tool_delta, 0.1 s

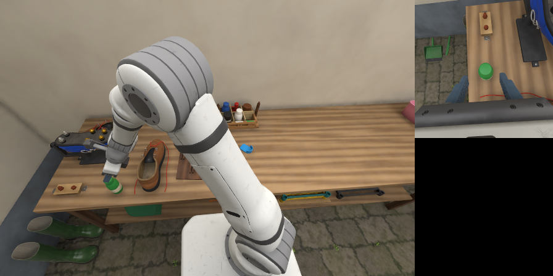R -386 586 317, -55 83 -4, -8 0 100, 60. Base. Head -5 50. Camera 761, 0 77 64, 100 0 0

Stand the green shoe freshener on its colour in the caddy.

R500502511500500500490 B500500500
